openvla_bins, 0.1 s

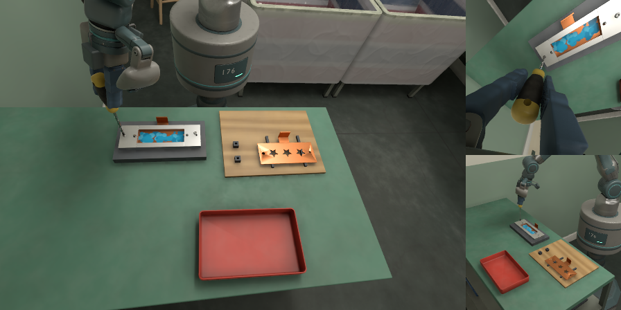R -268 -122 537, -32 61 72, 73 65 -22, 29. Base. Camera 604, 11 -52 -85

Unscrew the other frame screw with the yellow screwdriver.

128 127 129 131 111 99 1 128 128 128
